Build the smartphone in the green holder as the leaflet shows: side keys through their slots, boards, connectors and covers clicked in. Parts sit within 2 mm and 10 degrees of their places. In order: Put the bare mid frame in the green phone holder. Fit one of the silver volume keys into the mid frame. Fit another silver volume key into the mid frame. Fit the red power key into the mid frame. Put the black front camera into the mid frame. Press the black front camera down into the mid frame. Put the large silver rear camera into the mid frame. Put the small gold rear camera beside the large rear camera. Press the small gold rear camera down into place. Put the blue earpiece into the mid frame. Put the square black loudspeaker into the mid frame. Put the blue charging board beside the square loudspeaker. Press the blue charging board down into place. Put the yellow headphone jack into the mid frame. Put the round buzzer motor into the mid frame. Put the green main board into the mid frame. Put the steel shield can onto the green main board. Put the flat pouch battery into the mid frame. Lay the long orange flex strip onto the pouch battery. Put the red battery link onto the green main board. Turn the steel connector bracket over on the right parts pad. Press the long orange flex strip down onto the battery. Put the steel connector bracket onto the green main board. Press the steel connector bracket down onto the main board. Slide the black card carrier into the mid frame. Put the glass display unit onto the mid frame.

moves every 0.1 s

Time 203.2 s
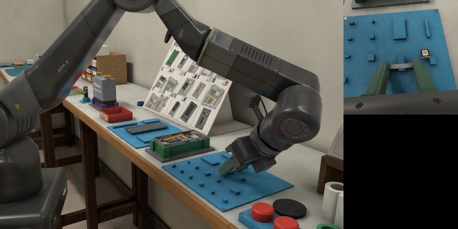C516 R529586426464572559585500552037e480488419

R499497501499500500500
R499495500497500498500
R499495500494500496500
R499494501490500493500
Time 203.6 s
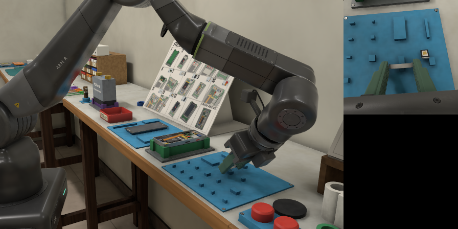C516 R529584425467577555585500552037e478485420

R499496501487500492500
R499496501484500490500
R499498501481500489500
R499498501479500487500
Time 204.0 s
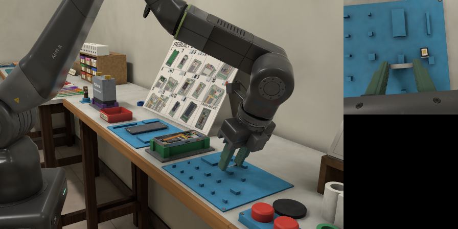C516 R529583426480592533585500552037e469476427

R499499501478500486500
R499499500477500486500
R499499500475500485500
R499499500474500485500
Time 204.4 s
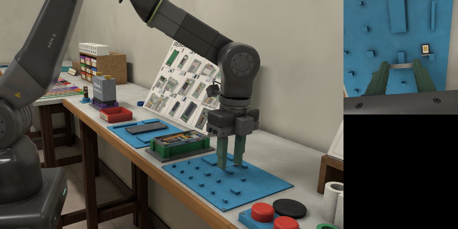C516 R529583426501600498585500552037e458467437

R499499500474500485500
R500499500475500484500
R499499500475500484500
R499499500476500485500
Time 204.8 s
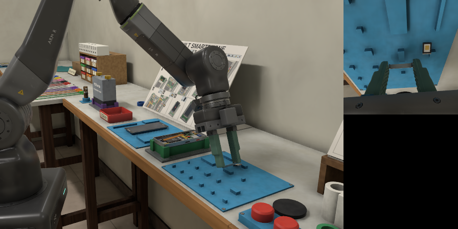C516 R528583426522590462586501552037e452464446

R500499500477500486500
R500499500479500487500
R500500500481500487500
R500501500483500489500
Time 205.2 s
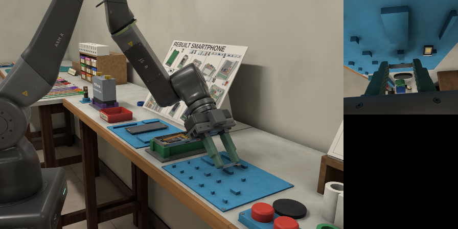C516 R528583426537569438586500552037e456467452

R500501500486500490500
R500501499489500492500
R500502499492500495500
R500502500495500497500
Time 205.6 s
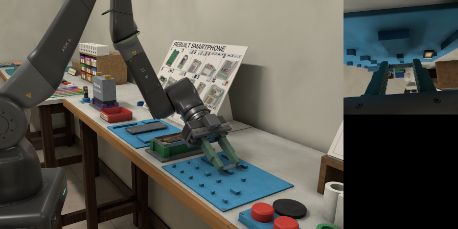C516 R529584426543555428586500552037e462472456

R499503500
R499502500
hold
R500501499
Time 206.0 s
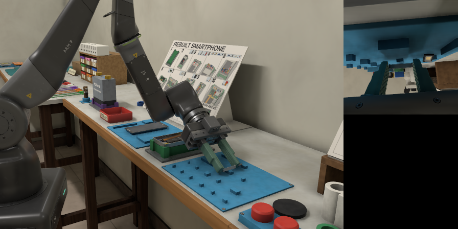C516 R529585426543554428586500551037e463473456

R499500499500500500506
hold
R499499500
hold
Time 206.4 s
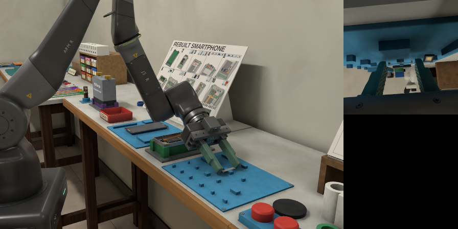C516 R529585426543554428586500551043e463473456

hold
hold
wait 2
R499497500504500502500
R499494499507501504500
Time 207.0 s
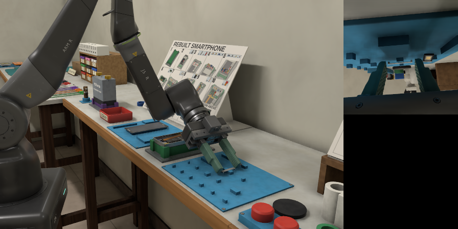C516 R529584426542557430586500551043e462473456

R499491499510506505500
R498491499513512507471
R498492499516518507500
R497494499518522506500
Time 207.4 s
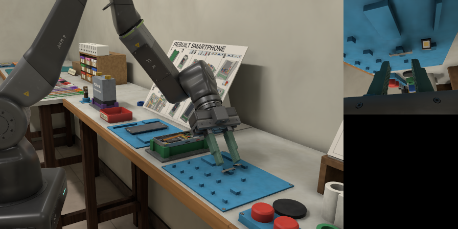C516 R528581426522574437594499533022e457469454

R496496500520526505500
R496497500522530504500
R496498499522533501500
R496499499522534498500
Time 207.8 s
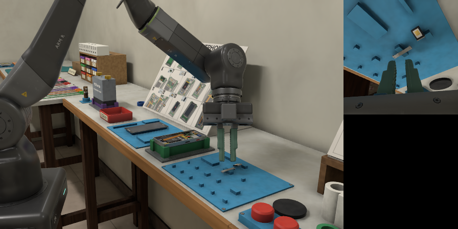C516 R527580425496592460599499488014e458468449

R495499499521534496500
R496499499519534494500
R496500499516533492500
R497501499514531491500
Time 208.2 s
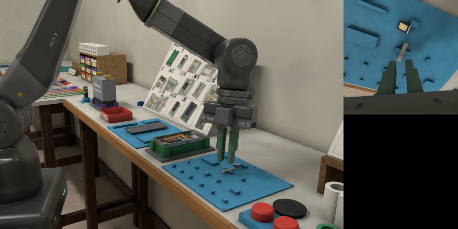C516 R526580425494599490581499441014e457467441

R496501499511528492500
R497502499507525494500
R497502500503520496500
R498502500501515499500
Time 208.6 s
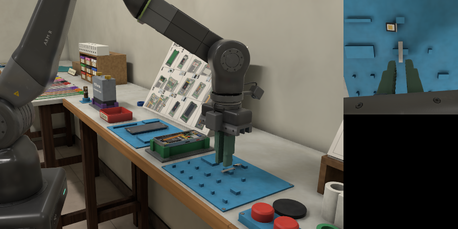C516 R525581425501600500556500417014e454464437

R498501500500508500500
hold
R499499500
hold
R499500500
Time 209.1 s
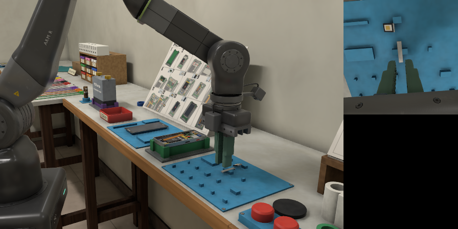C516 R525582425500600500552500415014e454465437

R499506500
R499511500
R499510500
R499506500
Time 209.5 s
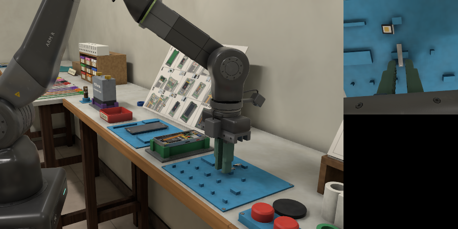C516 R525586425500600500552500415014e456466438

R499503500
hold
hold
R500499500500500500493
hold
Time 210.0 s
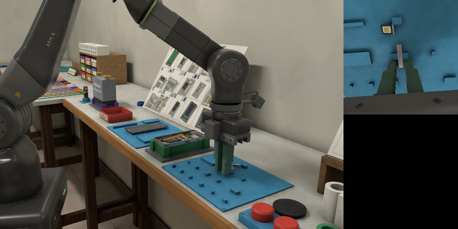C516 R525586425500600500552500415014e457466438

hold
hold
hold
hold
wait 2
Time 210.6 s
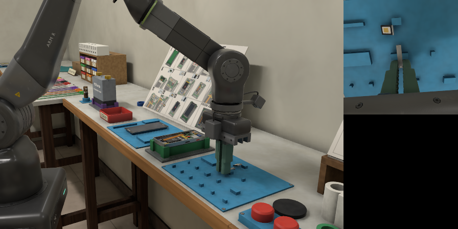C516 R525586425500600500552500415007e457466438

R499493500
R498487501500499500500
R495485507500490500500
R492486516500479500500
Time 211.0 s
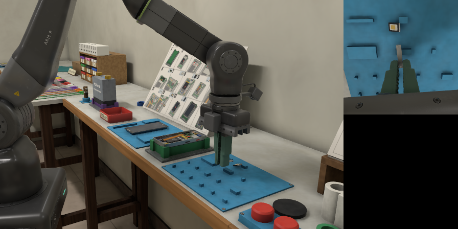C516 R524581427500600500561500421007e454464438

R488486528500471500500
R484487538500466500500
R482489543500462500500
R481491544500459500500
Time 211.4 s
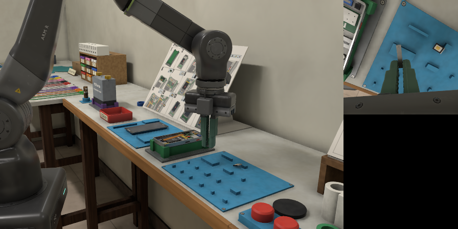C516 R517576443500600499593499463007e446461444

R482494543501458500500
R482496540501458500500
R484499534500460500500
R487501528500463500500
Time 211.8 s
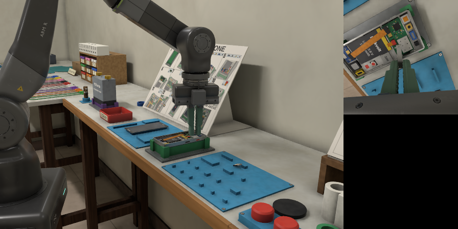C516 R511575460501600499597500523007e439458450

R492503520501469500500
R494505512501475500500
R497504505500485500500
hold
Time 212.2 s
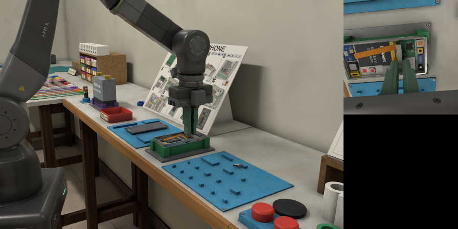C516 R509577464501600500586500552007e439459452

hold
hold
R504494490
R509491479
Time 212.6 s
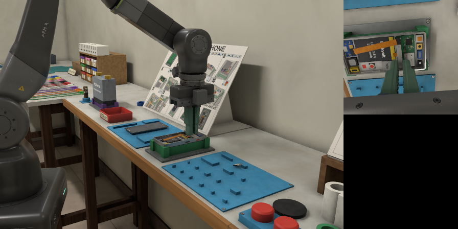C516 R510576462501600500586499551007e439458451

R516495465
R522502455
R523510454
R518517461
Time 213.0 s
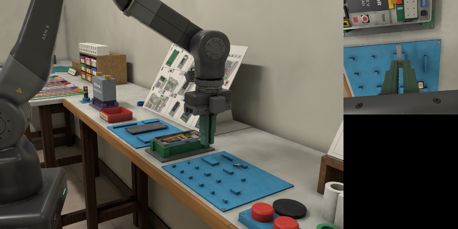C516 R519578444500600500586500551007e445461445

R511519474500500500500
R506518487
R502513495
R500506499
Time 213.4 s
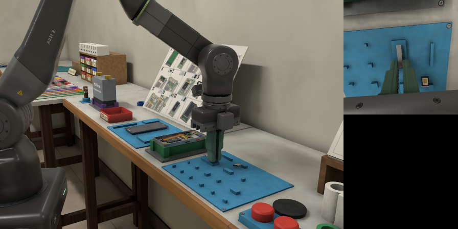C516 R522585438500600500586500551007e453464443

R499502500
R499501500
hold
R499500500500501500506
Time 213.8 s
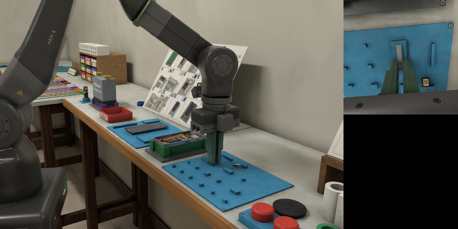C516 R522586438500600500586500551007e453464443

hold
R499499500500500500500
hold
hold
hold
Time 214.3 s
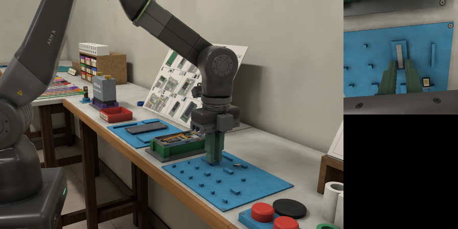C516 R522586438500600500586500551013e453464443

R500495500
R498490501
R492482508499498500500
R484477517499496499540
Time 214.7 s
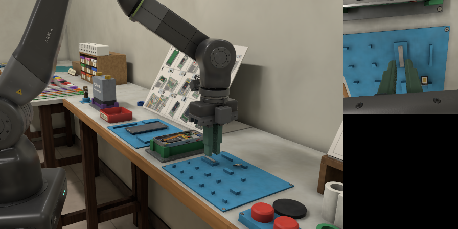C516 R520580441500600499585500553013e450463444

R472478530499495499540
R462485539498494499540
R460493541498493499540
R464499537499494499539
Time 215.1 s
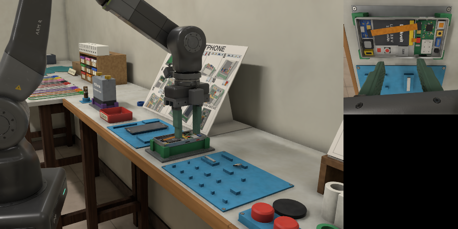C516 R504575457503600497580500560055e435456448

R473504527499495499500
R483507518499496499500
R491505509500497500500
hold
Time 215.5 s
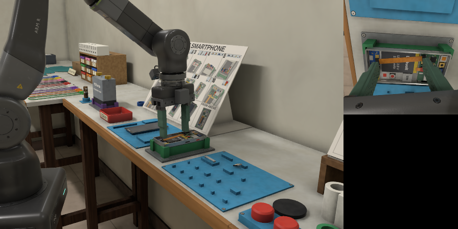C516 R498577464504600496576500564066e430455451

hold
hold
R500503500
R500506500
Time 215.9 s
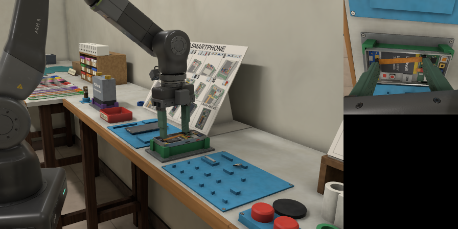C516 R498578464504600496576500564066e431455451

R499506500
R499504499
hold
R500501499500501500500
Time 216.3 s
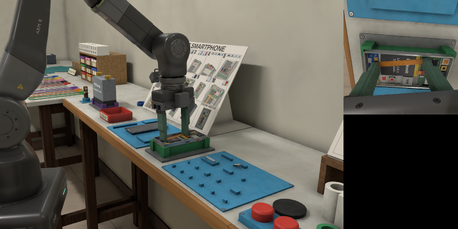C516 R498579464504600496576500564066e432456451

R500501499500503500500
R500500499500504500500
R500500499499505500500
R500501499499506500500
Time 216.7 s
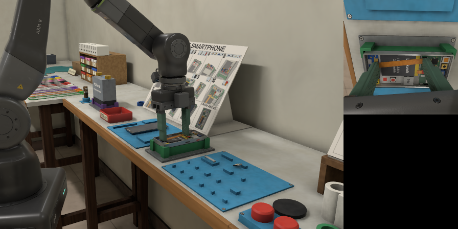C516 R498579464504600496580500560066e432456451

R499501500500507500500
R499501499500507500500
R500501499500506500500
R500501499499504500500
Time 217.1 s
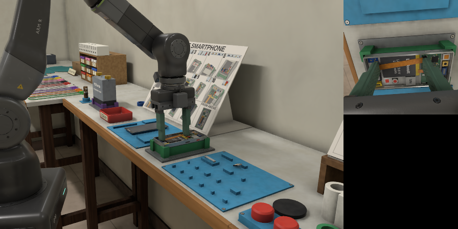C516 R498579464503600496585499552066e432456451

hold
R500501499500501501500
hold
hold
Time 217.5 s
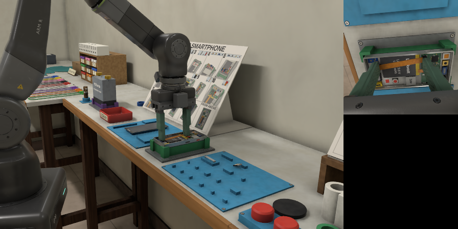C516 R498579464503600496586500552066e432456452

R500499499
R500498499499500500500
R500498499499497500500
R500498499500494500500
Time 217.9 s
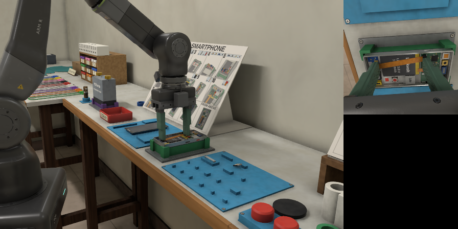C516 R498579464503600496584500554066e432456451

R500499500500492500500
R499500500500492500500
R499501500
R499502499
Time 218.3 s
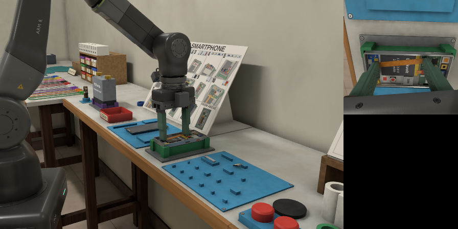C516 R498579464503600496579500561066e432456451

R500504499
R499505499
R499505499500501500500
R499505499499502500500
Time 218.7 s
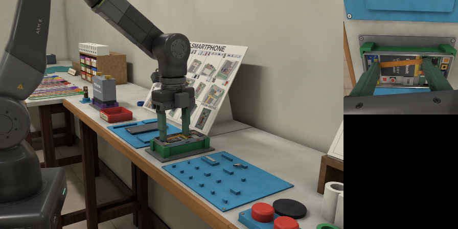C516 R498579464504600496579499561066e432456452

R499505499499504500500
R499505499500505500500
R499505499500505501500
R499505499500505501500
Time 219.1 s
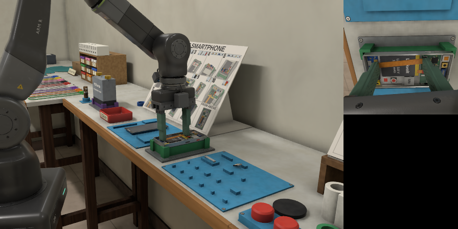C516 R498579464503600496582500557066e432456452

R499505499499505500500
R499505499499505500500
R499505499500505500500
hold
